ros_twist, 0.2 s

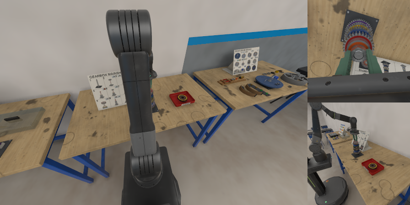R 543 -60 227, 0 0 -100, -50 86 0, 29. Camera -88 -11 688, 70 -10 -70, -14 -99 0

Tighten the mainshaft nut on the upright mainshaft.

twist: {linear: {x: 0.000, y: 0.000, z: 0.000}, angular: {x: 0.00, y: 0.00, z: 0.00}}
gripper: {position: 0.001}
